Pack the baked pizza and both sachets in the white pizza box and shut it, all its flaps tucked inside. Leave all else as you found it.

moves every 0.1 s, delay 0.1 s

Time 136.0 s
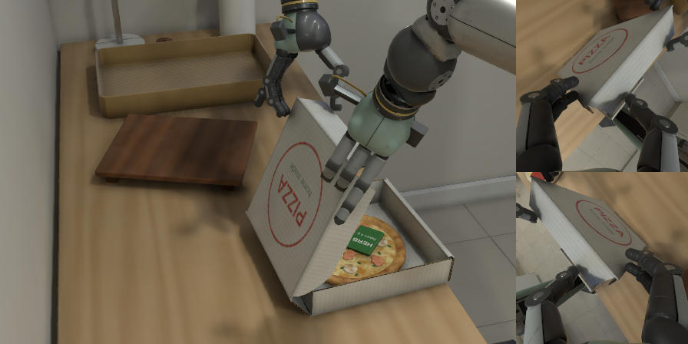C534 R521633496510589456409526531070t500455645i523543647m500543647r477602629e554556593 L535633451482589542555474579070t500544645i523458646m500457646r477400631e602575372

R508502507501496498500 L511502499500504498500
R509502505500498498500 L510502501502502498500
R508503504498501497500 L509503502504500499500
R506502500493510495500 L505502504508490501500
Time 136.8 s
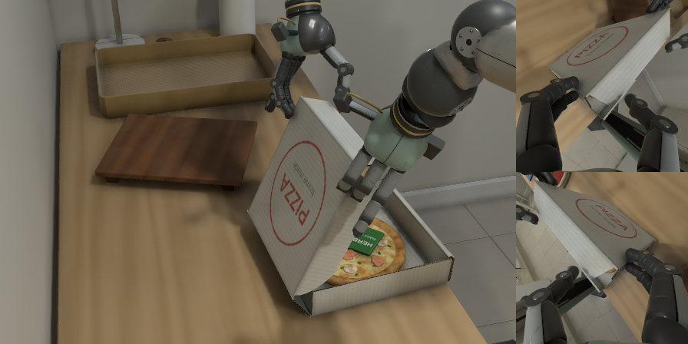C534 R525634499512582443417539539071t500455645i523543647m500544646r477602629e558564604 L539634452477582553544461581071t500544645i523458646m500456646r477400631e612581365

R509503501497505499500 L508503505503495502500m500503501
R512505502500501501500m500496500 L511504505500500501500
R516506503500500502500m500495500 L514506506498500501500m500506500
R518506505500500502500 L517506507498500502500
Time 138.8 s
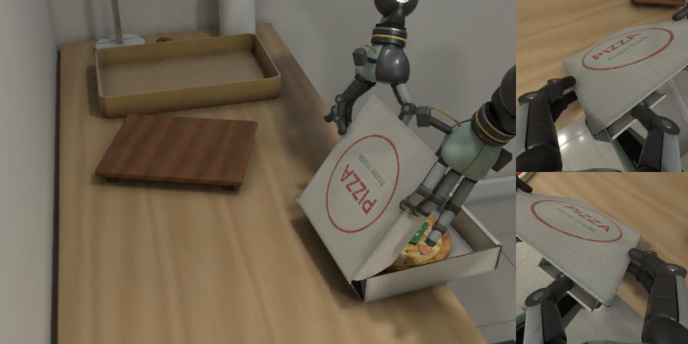C534 R550652505483586453419515556070t500455645i523546646m500543647r477602629e562569611 L564652462458586529533485593070t500545644i523454647m500457646r477400631e605592370

Li500506500m500507500
R505505500i500493501 Lt500499501i500506501
Ri500492501 Li500507501
Ri500491501m500494500 Lm500506500e502516501
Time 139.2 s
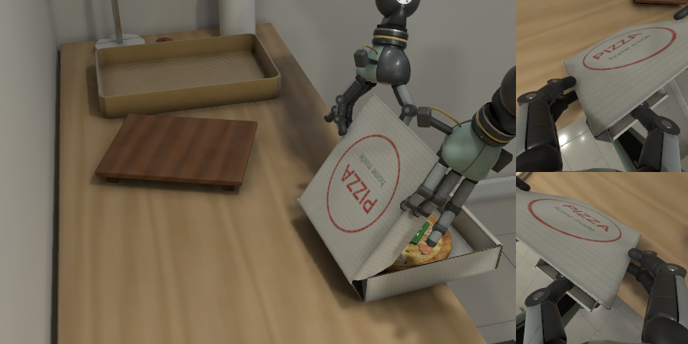C534 R550652505482587453419514556070t500455645i523546646m500543647r477602629e561569610 L564652462458586528533485593070t500545645i523454646m500458647r477400631e604593371

Li500508501
Ri500490501
Re497500498 L504505503i500509501e502505501
Ri500489501m500495500 Lm500505500
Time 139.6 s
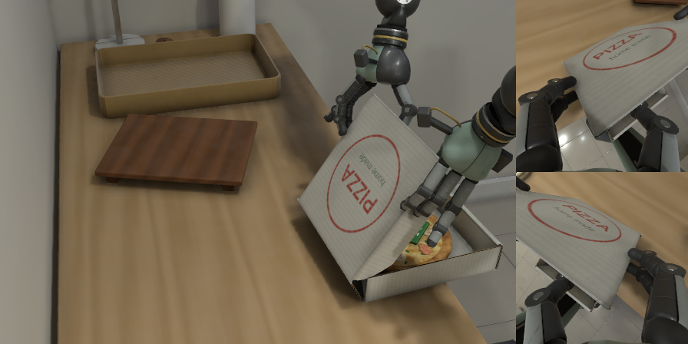C534 R550652505482587453419514557069t500455645i523546646m500542647r477602629e561569610 L564652462458586528533486593070t500545645i523455646m500458647r477400631e604596371

R505506499e497500498 Li500510501e503503500
Ri500488501e497500498 Le504502499
Re497499498 Le505502500
Rm500496500e497499498 Li500511500e505502500
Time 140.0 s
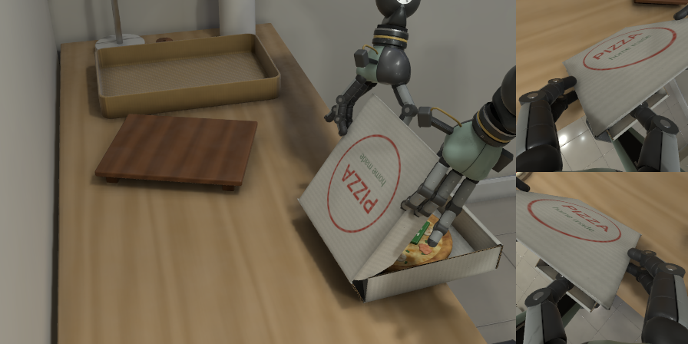C534 R550652505482587453419514557069t500455645i523546647m500542647r477602629e561567610 L564652462458586528533486593070t500545645i523455647m500458647r477400631e605595371

Rt500500501i500487500e497500498 Le505502500
Re497500498 Lt500498500i500512500e505502500
Ri500486500e497500498 Lm500504499e505502500
Ri500490500e497500498 Li500512500e505501500
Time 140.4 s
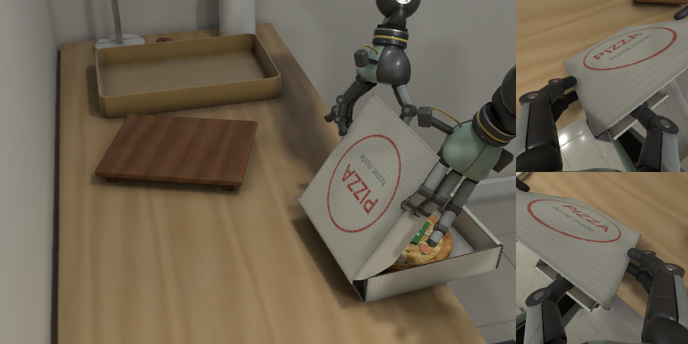C534 R550652505482587453419514557069t500455645i523545647m500542647r477602629e560566610 L564652462458586528533486593069t500545645i523455647m500458647r477400631e606595371

Rt500503500i500495500r500499501e497500498 Lt500499499e506501500
Rt500506499m500495500r500496503e497499498 Li500513500m500503500e506501500
Ri500496500r500495505e498500498 Le505502500
R505505500m500495500r500494505e498501498 Le504502500
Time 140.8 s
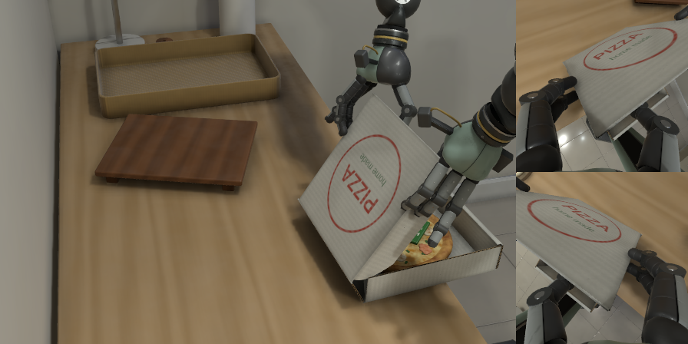C534 R550652505482587453419514557067t500457645i523546646m500542647r477600631e559564609 L564652462458586528532486594069t500544645i523455647m500458646r477400631e607594371

Rt500502500r500494505e498501498 Lt500499500i500514499e504501500
Rt500499500i500496500m500496500r500494505 Lm500502500
Rt500498500i500497500m500497500r500494504e498501499 Le504503500
Rr500497502 Li500514500
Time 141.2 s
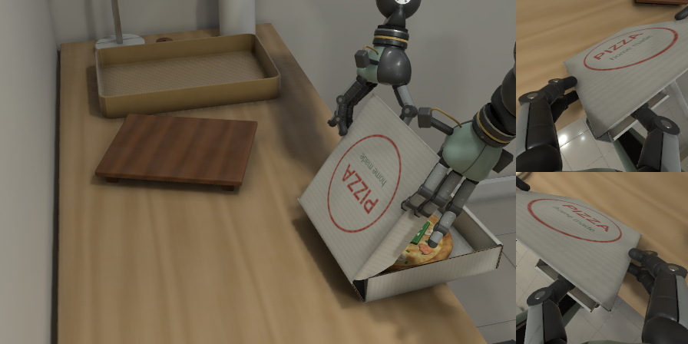C534 R550652505482587453419514557067t500458645i523547646m500543646r477595636e559564609 L564652462458586528532486594069t500545644i523456646m500458646r477399631e608593371

Rt500498500i500498501m500497500r500502498
Rt500498500m500497500r500503497 Lt500499501i500515500m500501501r500497497
Rt500498500r500504497
Rr500504497
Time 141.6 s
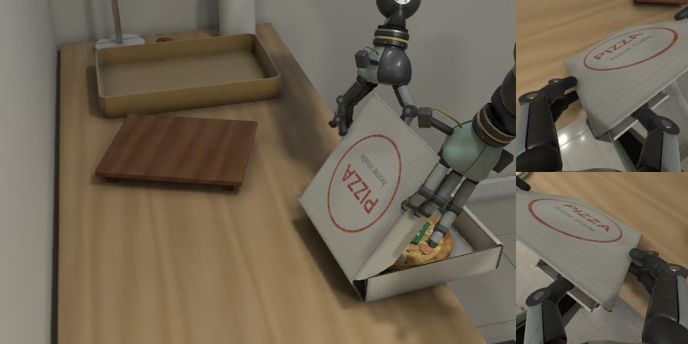C534 R550652505483587453419514556070t500457645i523548646m500544646r477594636e559563609 L564652462458586528532486594069t500545645i523456646m500458647r477399631e608593371

Rt500501500i500496501m500496500r500503498 Lm500501500
R502505501500499496500t500499500i500494501m500499501r500507494 L503504503502502496500
R501506501i500493501m500498501r500506495 L502505503502503495500i500516500
R500504503500499496500i500492501 L502504501t500498500
R498502505i500491501 L501503498m500501500
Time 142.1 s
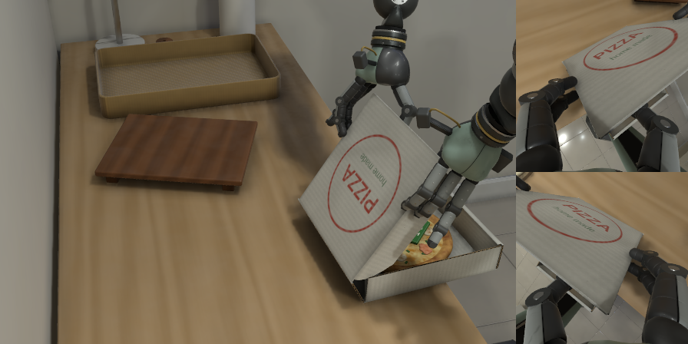C534 R550652505484587453419516556071t500456645i523548646m500545647r477600631e559564609 L564652461460587528533485593070t500545645i523456646m500458647r477400631e608593370

R497502509m500497500 L503502495m500499500
R498502511i500493500m500499500 L505502492
R501502512i500496500 L508503492i500508500
R503502512i500498500m500501500 L510503493i500503500
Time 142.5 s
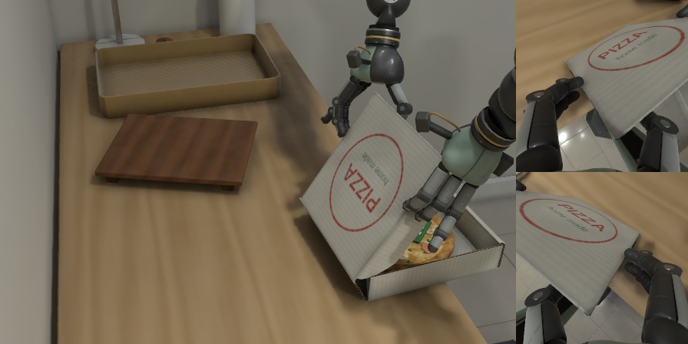C534 R549653507487587453419518555069t500455645i523540647m500542647r477602629e562564612 L564652459461587529534484593070t500545645i523466647m500458647r477400631e612592368

R503501507i500503500 L508503495i500500501
Ri500504500 Lt500497499i500497500
R500500500i500504500 L502501499501500499500i500496500
Li500495500
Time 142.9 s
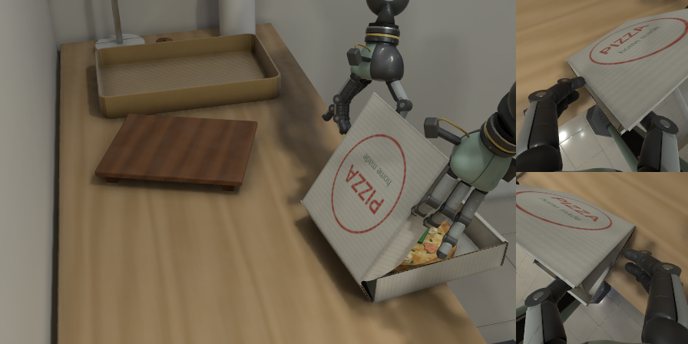C534 R550653511487587453419518555070t500455645i523540647m500543647r477602629e564565615 L567653457462588530534483592069t500544645i523466647m500457647r477400631e616592366

Lt500501500i500494500
Li500494500
Lt500502501i500495500
hold
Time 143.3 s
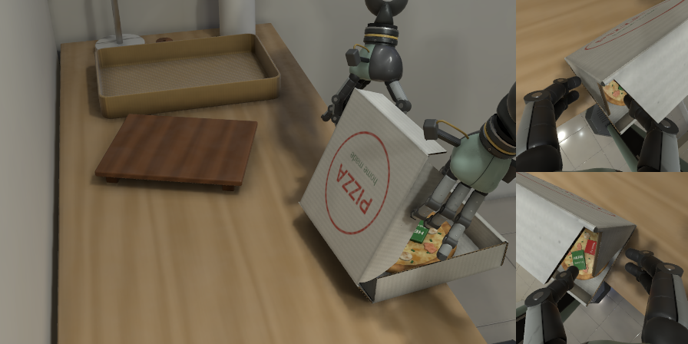C534 R549653511487587453419518555070t500455645i523542647m500543647r477602629e564565615 L567653457463588531534482592068t500543645i523460647m500457647r477400631e616592366

Lt500501500
hold
hold
R502500500 L501500501500499500500
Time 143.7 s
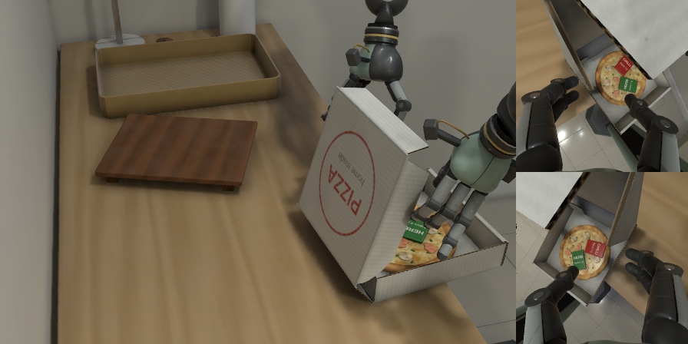C534 R549653511487587453419518555070t500455645i523542647m500543647r477602629e564565615 L567653457463588531534482592069t500544645i523457647m500457647r477400631e616592366

R504502501499504496500 L504503502503494498500
R507506502498509492500 L509506503507489496500
R509508503497513489500 L512508503510485494500
R511510503496516488500 L514509504511482493500
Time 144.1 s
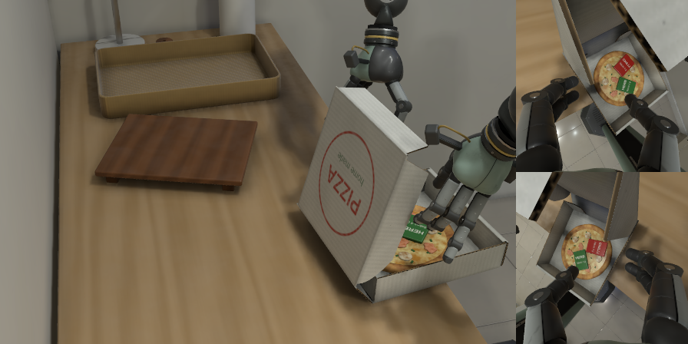C534 R550655511489587452424523560070t500455645i523542647m500543647r477602629e564566616 L568655458463587532525477594069t500544645i523457647m500457647r477400631e618593365

R512510503495517487500 L515510505512480493500
R512511503496516487500 L514511505512481493500
R509516502497514489500 L511516504510484493500
R506522500499510491500e496509496 L506522504507488494500
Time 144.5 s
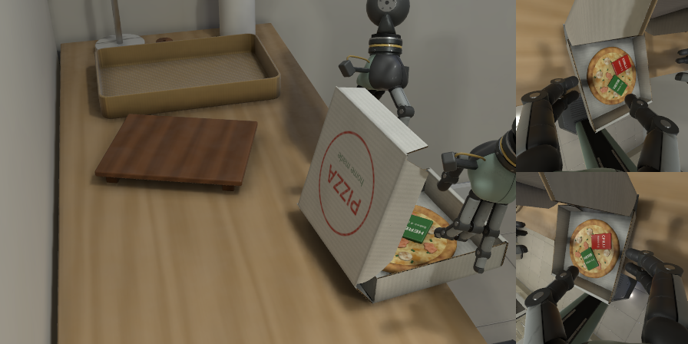C534 R555659512494586449447541574070t500455645i523542647m500543647r477602629e567571619 L574659459463585536495459591069t500544645i523457647m500457647r477400631e625597363

R502530497501506493500e488510487 L500530504504493494500
R499537494503503495500e482514480 L497537504501497495500
R499537494503501497500e484517480 L496537503500499496500
R500533495502500498500e488516484 L496532503500500497500
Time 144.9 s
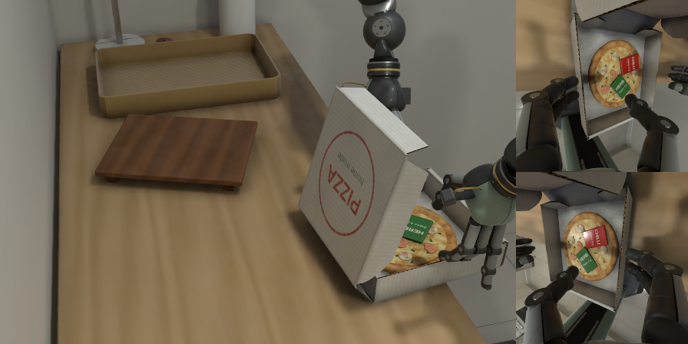C534 R556672511498586450460545580070t500455645i523542647m500543647r477602629e563576614 L574672461466586538480454587069t500544645i523457647m500457647r477400631e628604365

R502525496e492513488 L499525503
R503516498 L501517504
R502508499 L502508502
R501502500
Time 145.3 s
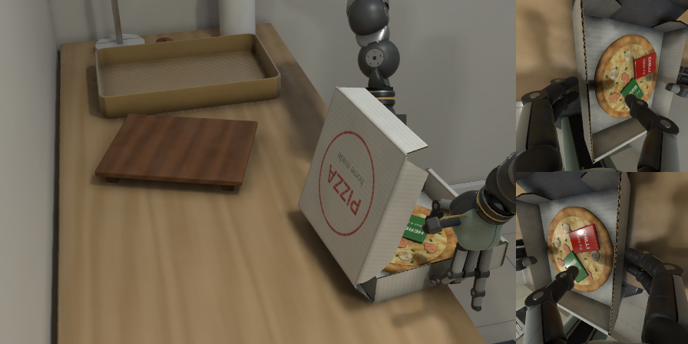C534 R556684509500587451461545580070t500455645i523542647m500543647r477602629e559582609 L573684462469587537478455587069t500544645i523457647m500457647r477400631e628609368

hold
hold
R504496500501501510500 L502497502493498507500
R507493499502502518500 L504495505487497513500
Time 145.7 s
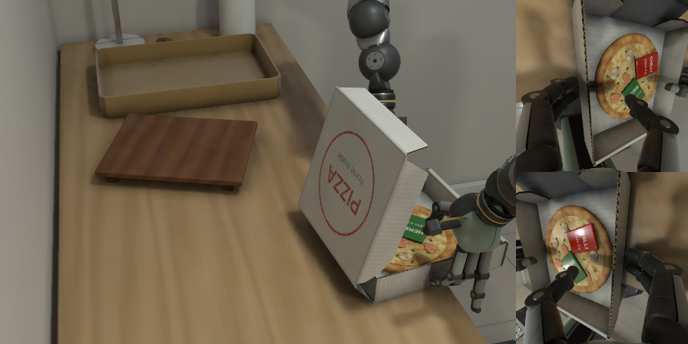C534 R556685509498587451460544581070t500455645i523543647m500543647r477602629e559582609 L573684462467587536478456587069t500544645i523457647m500457647r477400631e628610368

R508495496503502514500 L504496508489497509500
R505499494503502506500 L500499508493498502500
R503501492 L496500506497499500500
R501501494 L496500504
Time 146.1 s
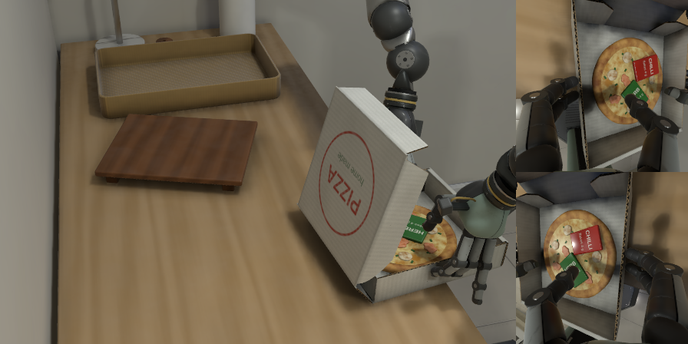C534 R558683507482588455456534583070t500455645i523543647m500543647r477602629e558584607 L573683465458588523480466592070t500544645i523457647m500457647r477400631e623615373

R500499496500500500500 L497500502i500501499
R498498496m500498500 L495499500500501500500
R493499495500501500500i500497500 L490499498
R488499494500502500500i500496500m500497500 L485499495500502500500i500503500m500503500
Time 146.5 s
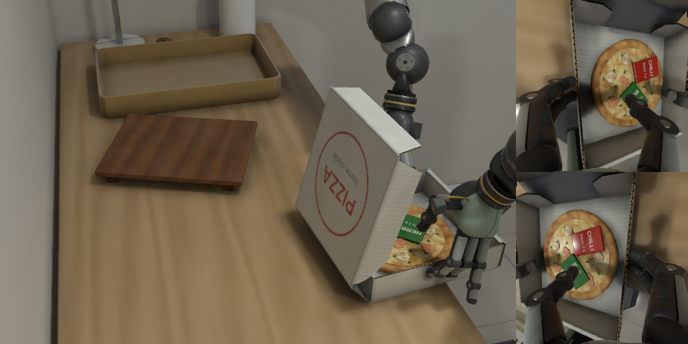C534 R557683506482588456457533584073t500455645i523546647m500545647r477602629e557584605 L571683465458588522480467592072t500544645i523455646m500455647r477400631e621615374

R483499492499502500500m500496500 L479499493500503500500i500504500m500504500
R480499490499502500500i500495500 L476499491501503500500i500505500
R478499489500502500500m500496500 L473499491501503500500m500505500
R477499489500503500500i500495500m500495500e491496485 L471499490500503501500i500505500
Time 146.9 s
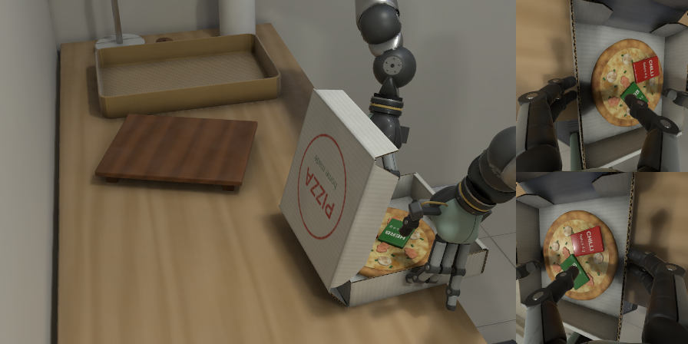C534 R549684503480588457460533585072t500455645i523545647m500545647r477602629e555584602 L562684462459588524483467593071t500544645i523455646m500455647r477400631e619613373

R475499489499503500500i500494500e492495486 L470499490501504501500m500505500
R475498488499503500500 L470498490501504500500i500505500m500505500
R477498488i500494500m500495499 L472498490501503500500
R479499489500502500500 L474499492500503501500i500506500m500505500
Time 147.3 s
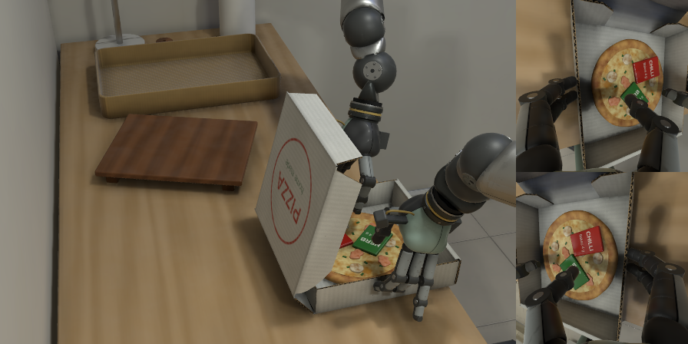C534 R538684498478588458464533587071t500455645i523544647m500544647r477602629e552582597 L549684457460588525487467593071t500544645i523456646m500456646r477400631e616610373

R483498491499502500500i500494500 L478499494500503501500
R486498492499502500500 L482498495501503500500m500505500
R490498494m500495500 L489498498m500506500
R495498495i500494500 L493499500
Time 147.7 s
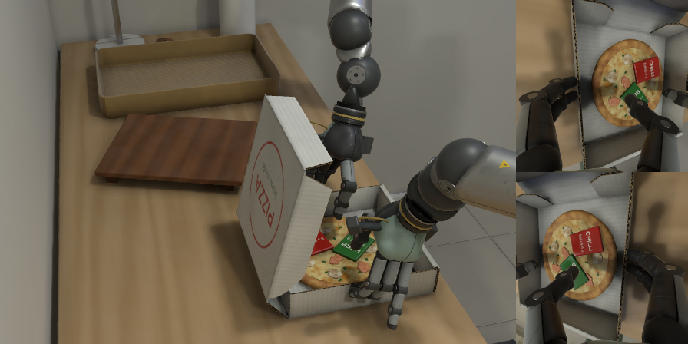C534 R530684496477588459467533588070t500455645i523544647m500543646r477602629e550582593 L540683453461588527490467594070t500544645i523456646m500456646r477400631e613609374

R498498497 L497499501i500506501
hold
Rm500495501
hold
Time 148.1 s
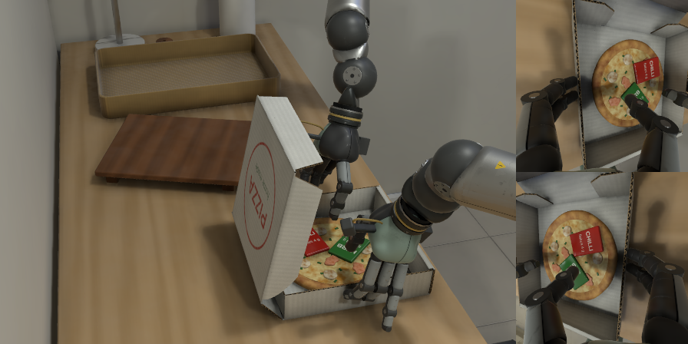C534 R529684495477588459467533589070t500455645i523544647m500543647r477602629e549582592 L538684453461588527490467594070t500544645i523457647m500457647r477400631e613609375

Li500505500
R500497502 L502498499
R500494506i500494500 L503495494
R499482509497499500500 L504483491502502501500
R499469511496499499500m500500499 L504469490504502501500i500501499m500500501
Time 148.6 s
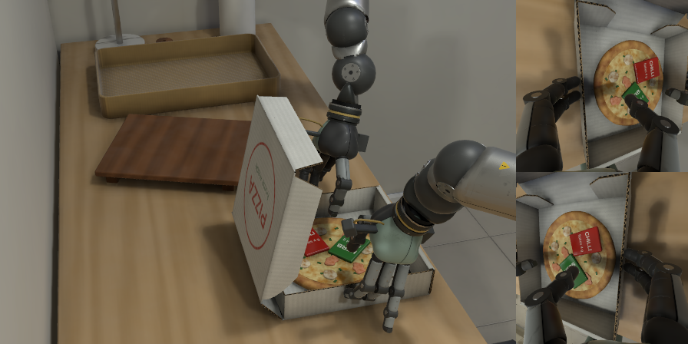C534 R529682497477588458467534588067t500455645i523539647m500540647r477602629e550582593 L539682451461588528491466594066t500544645i523461647m500461646r477400631e614608374

R499457510495497498500i500503500m500503500 L504456492506503501500i500497499m500497500
R498448508494495498500i500504500m500504500 L502448492506505501500i500496500m500496500
R495447506494489497500i500505500e512473520 L498447492506512500500i500496500e503485493
R491452504496482495500i500503500 L494452492506518498500e494474494
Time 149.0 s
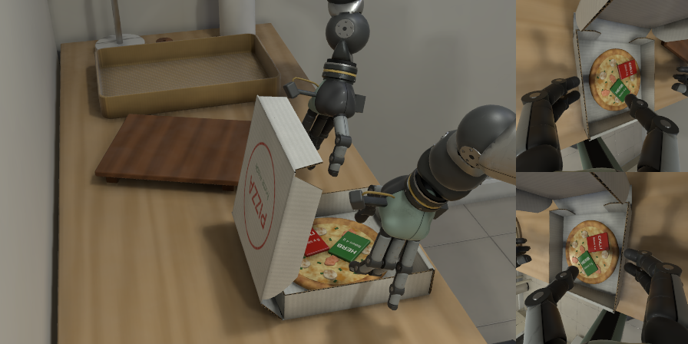C534 R528662501482584450462541583069t500455645i523541647m500542647r477602629e555573604 L540662447461584537498459591068t500544645i523459647m500458647r477400631e618599367

R487455503497477494500 L491454491505523496500e484466497
R485457503498475494500 L488455491505525496500
R481458501498474494500 L484458491505525495500e468469511
R479464500498477494500 L481464490504523495500e461464517
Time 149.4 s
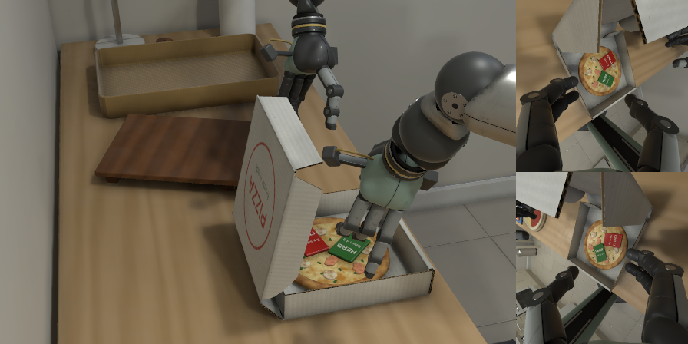C534 R522643502507583444440548564070t500455645i523543647m500543647r477602629e557563606 L536643444481582554526451584069t500544645i523457647m500458647r477399631e613588366

R479474499499483495500 L481473491503517496500e464466518
R482485499500489496500 L483485493502511497500e471474518
R484490498500492497500 L485491496502508498500e476474518
R484491498500493498500 L486492496502507498500e478461520
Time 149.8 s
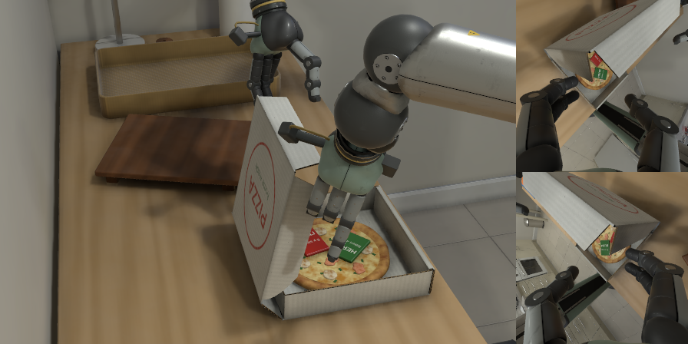C534 R514633502525581447431554548070t500455645i523543647m500543647r477602629e551555595 L527634440499581559541446574069t500544645i523457647m500457647r477399631e600575373

R484492498500492497500 L484491495501508498500e476447527
R482492495501491497500e489486453 L480491495500509497500e471447538
R479491490501489498500e490483441 L477491498499511497500e466457550
R485492486501490499500e493487447 L482493503498510499500e473472544
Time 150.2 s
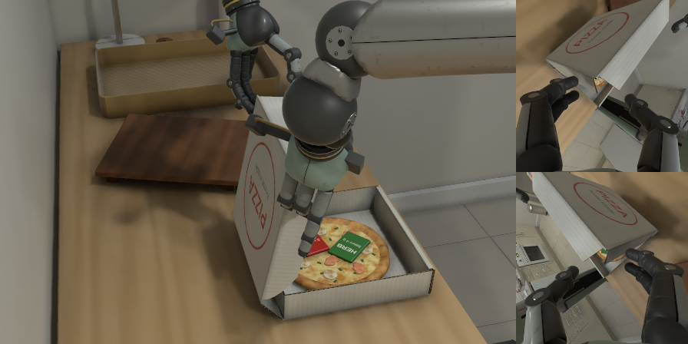C534 R506630500536580451427557539070t500455645i523543647m500543647r477602629e547551581 L519630439511579560548443566069t500544645i523457647m500457647r477399631e590555384

R496497485502494501500 L491497508498506500500e484488528
R503499490502497501500 L499500508e491498515
L503500504499500500500
hold
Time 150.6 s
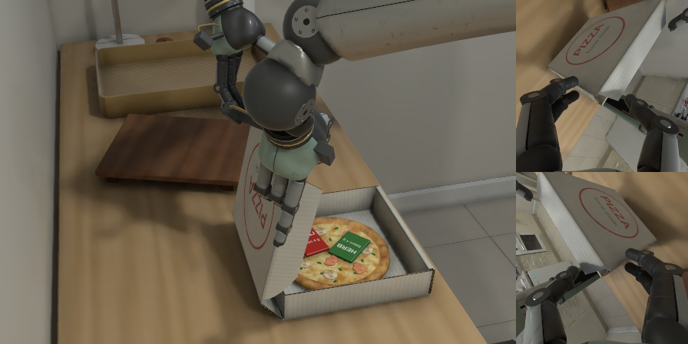C534 R503629495540581457424556534070t500455645i523543647m500543647r477602629e545546566 L515629441516580557553444563069t500544645i523457647m500457647r477399631e583546397

hold
R501500500 L501500501
hold
R504500500499503501500 L503500502500498501500
